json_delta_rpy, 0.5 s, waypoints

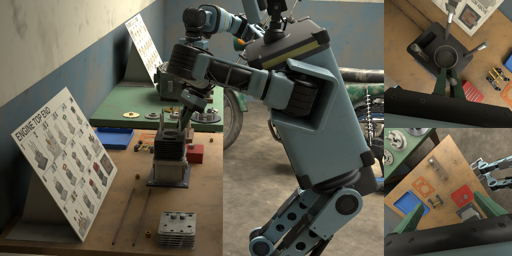R 389 -328 317, 1 0 -100, -90 43 -1, 110. L 411 -39 179, 41 23 -88, 50 -87 1, 10. Base. Camera 292 1693 760, 4 -95 -32, -100 -6 3

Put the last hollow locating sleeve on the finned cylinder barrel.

{"right": {"position": {"x": 0.7, "y": 1.1, "z": 0.1}}, "left": {"position": {"x": 0.0, "y": 0.0, "z": -4.0}, "rotation": {"roll": 0.6, "pitch": -0.1, "yaw": 0.0}, "grip": 0.22}, "base": {"forward": -0.3, "left": 0.0, "turn_left": 0.0}}
